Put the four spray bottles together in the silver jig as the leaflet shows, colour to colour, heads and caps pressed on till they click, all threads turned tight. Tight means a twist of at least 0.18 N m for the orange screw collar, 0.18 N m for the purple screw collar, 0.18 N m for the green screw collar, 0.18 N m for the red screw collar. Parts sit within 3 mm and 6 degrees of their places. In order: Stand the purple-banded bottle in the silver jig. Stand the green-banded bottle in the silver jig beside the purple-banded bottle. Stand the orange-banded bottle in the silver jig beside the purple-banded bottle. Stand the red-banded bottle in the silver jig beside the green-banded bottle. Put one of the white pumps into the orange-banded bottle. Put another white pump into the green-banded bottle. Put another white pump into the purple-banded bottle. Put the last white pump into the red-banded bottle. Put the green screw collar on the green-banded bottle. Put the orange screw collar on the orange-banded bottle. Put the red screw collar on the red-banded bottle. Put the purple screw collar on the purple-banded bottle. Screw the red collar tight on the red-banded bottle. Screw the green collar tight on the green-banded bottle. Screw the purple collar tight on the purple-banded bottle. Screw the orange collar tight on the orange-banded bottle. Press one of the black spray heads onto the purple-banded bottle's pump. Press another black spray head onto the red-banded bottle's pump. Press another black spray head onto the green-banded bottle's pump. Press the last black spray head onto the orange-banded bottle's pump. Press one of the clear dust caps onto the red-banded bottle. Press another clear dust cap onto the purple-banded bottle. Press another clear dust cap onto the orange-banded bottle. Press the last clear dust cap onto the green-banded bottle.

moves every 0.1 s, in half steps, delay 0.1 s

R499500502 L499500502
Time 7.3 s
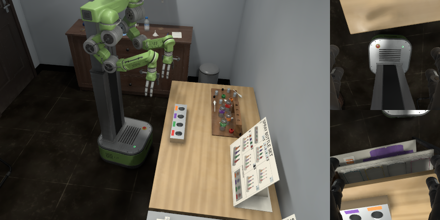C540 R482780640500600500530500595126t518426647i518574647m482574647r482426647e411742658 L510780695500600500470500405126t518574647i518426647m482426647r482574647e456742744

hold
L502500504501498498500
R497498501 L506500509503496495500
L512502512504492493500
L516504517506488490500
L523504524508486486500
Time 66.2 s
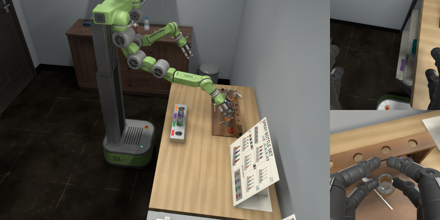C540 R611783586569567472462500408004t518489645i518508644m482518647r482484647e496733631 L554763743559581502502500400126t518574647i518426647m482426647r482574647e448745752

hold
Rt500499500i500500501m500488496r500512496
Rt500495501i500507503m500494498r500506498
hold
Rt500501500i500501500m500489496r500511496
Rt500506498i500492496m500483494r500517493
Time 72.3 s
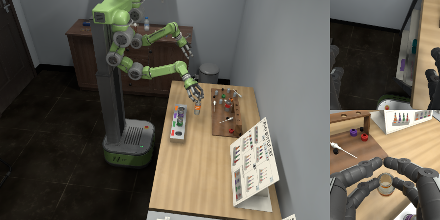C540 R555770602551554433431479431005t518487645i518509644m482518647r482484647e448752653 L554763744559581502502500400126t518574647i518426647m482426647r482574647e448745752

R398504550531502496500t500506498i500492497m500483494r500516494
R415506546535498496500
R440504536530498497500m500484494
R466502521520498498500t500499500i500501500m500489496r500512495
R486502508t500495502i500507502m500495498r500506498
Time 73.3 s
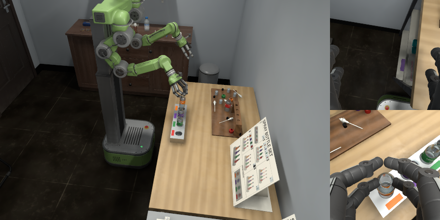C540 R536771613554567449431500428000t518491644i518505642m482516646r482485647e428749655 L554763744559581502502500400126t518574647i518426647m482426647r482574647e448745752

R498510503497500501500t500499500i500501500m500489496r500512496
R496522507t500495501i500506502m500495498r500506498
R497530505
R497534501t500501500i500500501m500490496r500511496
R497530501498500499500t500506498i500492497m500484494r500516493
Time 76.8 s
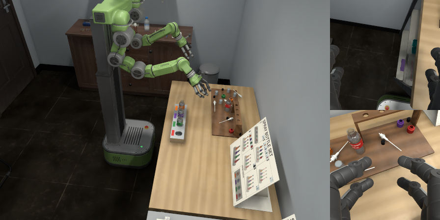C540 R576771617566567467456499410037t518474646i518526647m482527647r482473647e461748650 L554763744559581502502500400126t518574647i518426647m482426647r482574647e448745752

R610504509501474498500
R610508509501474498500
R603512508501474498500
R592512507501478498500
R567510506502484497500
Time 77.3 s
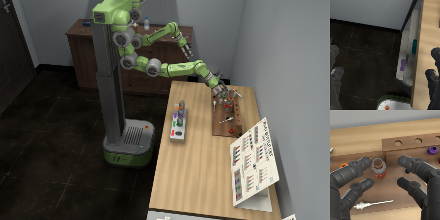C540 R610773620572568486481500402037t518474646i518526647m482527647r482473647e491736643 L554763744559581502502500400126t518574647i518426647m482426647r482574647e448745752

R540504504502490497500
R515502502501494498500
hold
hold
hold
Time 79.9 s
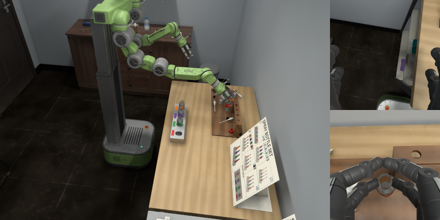C540 R618783621573567491488500401000t518490644i518505642m482517646r482483646e496736642 L554763744559581502502500400126t518574647i518426647m482426647r482574647e447745752

Rt500497501i500505502m500494498r500506498
Rt500503499i500496499m500488496r500512496
Rt500506498i500491497m500485495r500514495
hold
Ri500496498m500486495
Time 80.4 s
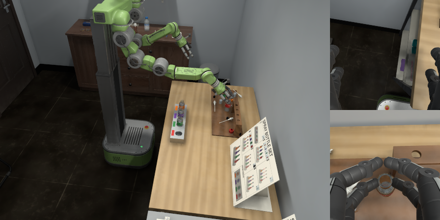C540 R618783621573567491488500401000t518491643i518505643m482516646r482483646e496736642 L554763744559581502502500400126t518574647i518426647m482426647r482574647e448745752

hold
Rt500495502i500507503m500496499r500505499
Rt500494502i500508503m500497499r500504499
Rt500497501i500505502m500495498r500506498
Rt500503498i500496497m500488495r500512495
Rt500506497i500491496m500486494r500515494
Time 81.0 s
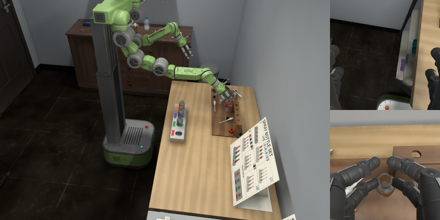C540 R618783621573567491488500401006t518487645i518510644m482516646r482483646e496736642 L554763744559581502502500400126t518574647i518426647m482426647r482574647e448745752

Rt500505498
Ri500496499r500514495
hold
Rt500495502i500507503m500496499r500504499
Ri500508503m500497499r500503499
Rt500497502i500505502m500495499r500506498
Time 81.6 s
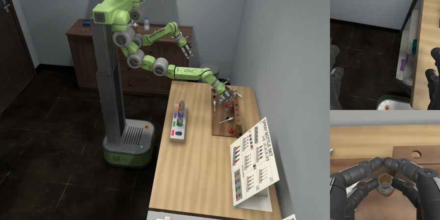C540 R618783621573567491488500401006t518487645i518509644m482517646r482483646e496736642 L554763744559581502502500400126t518574647i518426647m482426647r482574647e447745752

Rt500503499i500496498m500488496r500512496
Rt500506497i500491496m500486494r500515494
Rt500505498m500486495
Ri500496499
Rt500499501i500502501m500491497r500510497
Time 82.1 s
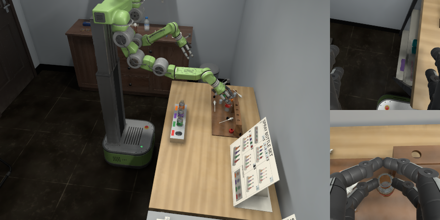C540 R618783621573567491488500401000t518491643i518504642m482516646r482484646e496736642 L554763744559581502502500400126t518574647i518426647m482426647r482574647e448745752

Rt500494502i500508503m500497499r500503499
Rt500496501i500505502m500494498r500505498
Rt500502499i500498499m500489496r500511496
Rt500506498i500493497m500486495r500514495
Rr500514495
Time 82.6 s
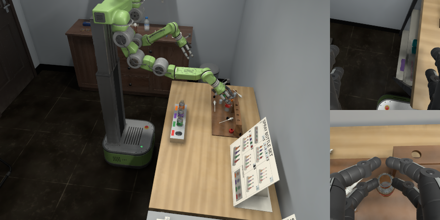C540 R618783621573567491488500401000t518490644i518506643m482516646r482484646e496736642 L554763744559581502502500400126t518574647i518426647m482426647r482574647e448745752

Rt500502499
hold
Rt500495502i500506503m500496499r500504499
Rt500494502i500508503m500497499r500503499
Rt500497501i500505501m500494498r500506498
Rt500503499i500496498m500488496r500512496
Rt500506497i500491496m500486494r500514494
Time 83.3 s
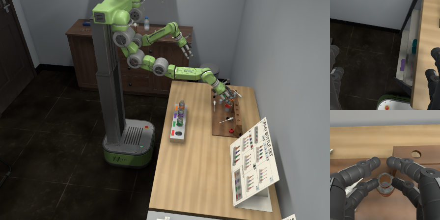C540 R618783621573567491488500401009t518486645i518511645m482517646r482483646e496736642 L554763744559581502502500400126t518574647i518426647m482426647r482574647e448745752

Rt500505498
Ri500496498
Ri500498499m500487495
Rt500495502i500507503m500496499r500504499
Ri500508503m500497499r500503499
Rt500497501i500505502m500495498r500506498
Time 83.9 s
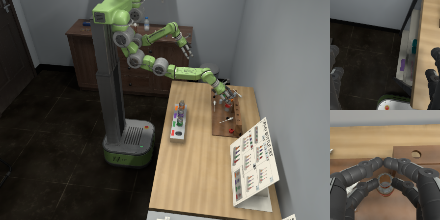C540 R618783621573567491488500401006t518487645i518509644m482516646r482483646e496736642 L554763744559581502502500400126t518574647i518426647m482426647r482574647e447745752

Rt500503499i500496498m500489496r500512496
Rt500506498i500491497m500486495r500514495
hold
Ri500496498
Ri500498499
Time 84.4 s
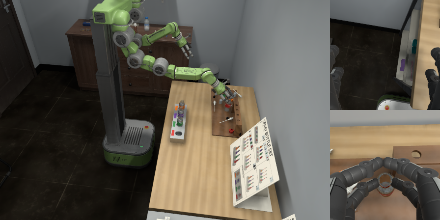C540 R618783621573567491488500401000t518491643i518504642m482516646r482484646e496736642 L554763744559581502502500400126t518574647i518426647m482426647r482574647e448745752

Rt500494502i500508503m500497499r500503499
hold
Rt500497501i500504501m500494498r500506498
Rt500504498i500495497m500488495r500512495
Rt500507497i500491496m500486494r500514494
Rt500505498i500493497m500486495r500514495
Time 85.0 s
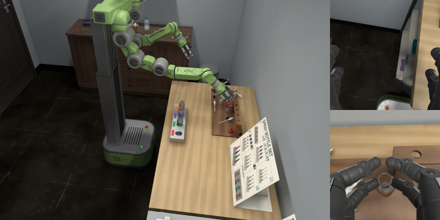C540 R618783621573567491488500401000t518490643i518506642m482516646r482484646e496736642 L554763744559581502502500400126t518574647i518426647m482426647r482574647e448745752

Ri500497499m500487495
Rt500498501i500503501m500492497r500508497
Rt500494502i500508503m500497499r500503499
Rt500497501i500505502m500494498r500506498
Rt500502499i500497499m500488496r500512496
Rt500506498i500492497m500486495r500514495
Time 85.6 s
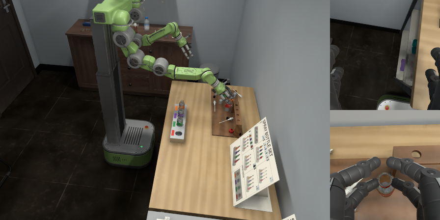C540 R618783621573567491488500401005t518488644i518509644m482516646r482484646e496736642 L554763744559581502502500400126t518574647i518426647m482426647r482574647e447745752

hold
Ri500497499m500487495
Rt500498501i500503501m500492497r500508497
Rt500494502i500508503m500497499r500503499
hold
Rt500501500i500499500m500491497r500509497
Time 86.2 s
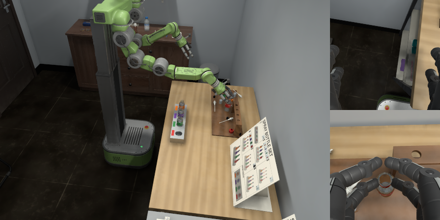C540 R618783621573567491488500401008t518487645i518510644m482516646r482483646e496736642 L554763744559581502502500400126t518574647i518426647m482426647r482574647e447745752

Rt500506498i500492497m500486495r500514495
hold
Rm500487495
hold
R497496501t500498501i500503501m500492498r500508498
R497484501t500494502i500508502m500498499r500503499
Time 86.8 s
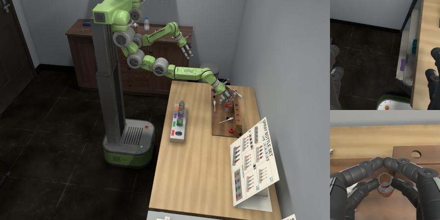C540 R618783621573567491488500401000t518491644i518505643m482516646r482484646e496736642 L554763744559581502502500400126t518574647i518426647m482426647r482574647e448745752

R498470499t500496502i500506502m500496499r500505499
R492456490500498500500t500501499i500498499m500490496r500511496
R483446475500496500500t500506498i500492497m500486495r500514495
R465452446500488500500
R451466416500482500500t500503499
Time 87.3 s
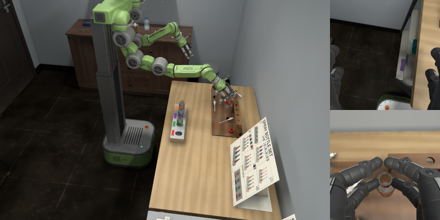C540 R615773617574567493490500400000t518491644i518505642m482516646r482484646e494735641 L554763744559581502502500400126t518574647i518426647m482426647r482574647e447745752

R439476401502480501500i500498499
R433480402502480501500t500496501i500506502m500495498r500505498
R425484409500478500500t500494502i500508503m500497499r500503499
R419486415500478500500t500496501i500505502m500496498r500505498
R414490419502480501500t500502499i500497499m500490496r500511496
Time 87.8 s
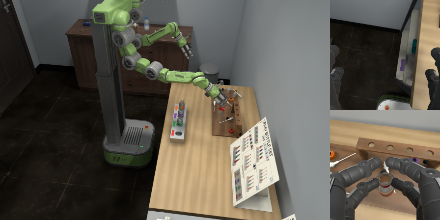C540 R595767590574567508511500401008t518486645i518511644m482516646r482483646e483735625 L554763743559581502502500400126t518574647i518426647m482426647r482574647e448745752

R411492424502480501500t500506498i500491497m500486495r500514495
R405496429500480500500i500492497
R400500433500482500500r500513495
R397502439500482500500i500498499
R396506443502482501500t500496501i500506502m500495498r500505498
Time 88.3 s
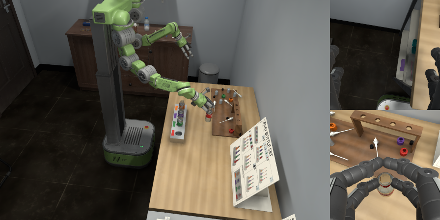C540 R570767572571567521528500404000t518491644i518504642m482515646r482484646e472735615 L554763743559581502502500400126t518574647i518426647m482426647r482574647e448745752

R395508449501482503500t500494502i500508503m500498499r500503499
R393508453501482503500t500496501i500505502m500496499r500505498
R391510456502484501500t500503499i500497498m500489496r500511496e463500468
R391512459500484500500t500506498i500492497m500486495r500514495
R403512466500486500500r500513495
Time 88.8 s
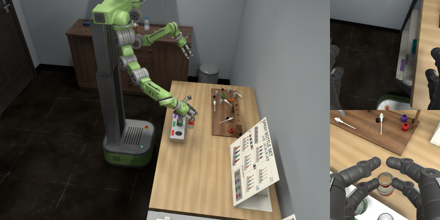C540 R541770559567567531542500409001t518490644i518507643m482516646r482484646e462734607 L554763743559581502502500400126t518574647i518426647m482426647r482574647e448745752

R421506472502488501500
R445506482501492503500
R466504491499494502500t500496501i500506502m500495498r500505498
R483500497t500494502i500508503m500497499r500502499
R493498500t500496502i500505502m500496499r500504499
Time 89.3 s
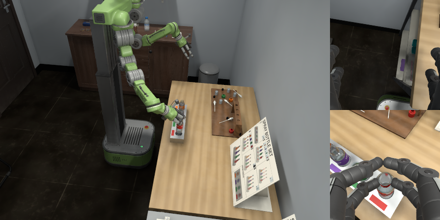C540 R528771554565567536548500412002t518489644i518507643m482516646r482484646e458733604 L554763743559581502502500400126t518574647i518426647m482426647r482574647e448745752

Rt500503499i500497498m500490496r500511496
Rt500507497i500492496m500487495r500514495
hold
Rt500502499i500496499m500487495
R498498503
Rt500495502i500505503m500495499r500504499
Rt500494502i500508503m500497499r500502499
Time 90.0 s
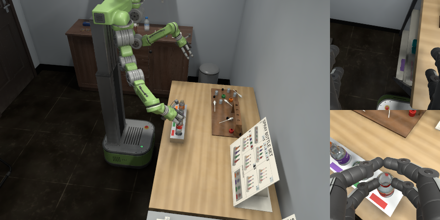C540 R527771554565567536548501412000t518491643i518505642m482516646r482485646e457732603 L554763743559581502502500400126t518574647i518426647m482426647r482574647e448745752

Rt500496502i500505502m500495499r500504499
Rt500503499i500497498m500489496r500510496
Rt500507498i500492497m500486495r500514495
Ri500493497m500487495
Rt500503499
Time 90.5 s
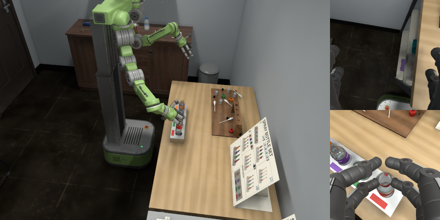C540 R527771554565567536548501412000t518491644i518505642m482515646r482484646e458732603 L554763743559581502502500400126t518574647i518426647m482426647r482574647e448745752

Rt500501499r500513495
R496502502t500495502i500506503m500497499r500504499
R496512500t500494502i500507503m500498499r500502499
R495522497t500496501i500505502m500496498r500504498
R496530500t500503499i500496498m500489496r500510496
R497532501t500506497i500492496m500486495r500514495
